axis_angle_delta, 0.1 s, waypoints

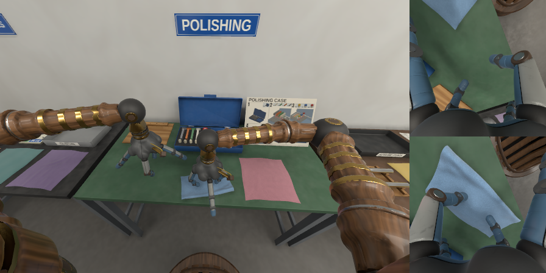R 473 5 877, 0 0 -100, -19 98 0, 70, tips 0 -45 179, 146 0 158, 0 45 179, -146 0 158. L 500 259 976, 1 1 -100, -98 -20 -1, 78, tips 0 49 179, 146 0 157, 0 -48 178, -145 0 158. Base. Camera 120 5 1491, 75 3 -66, 4 -100 0

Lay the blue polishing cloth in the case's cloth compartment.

right position: 0.0 0.0 -0.6; thumb: 0.0 0.0 0.0; index: 0.0 0.0 0.1; middle: 0.0 0.1 0.0; ring: 0.0 0.0 0.0
left position: 0.0 -0.1 -0.1; rotation: 0.29 -0.74 -0.60 0.7; gripper: 7.8; thumb: 0.0 0.0 0.0; index: 0.0 0.0 0.0; middle: 0.0 0.0 0.0; ring: -0.1 0.0 -0.1
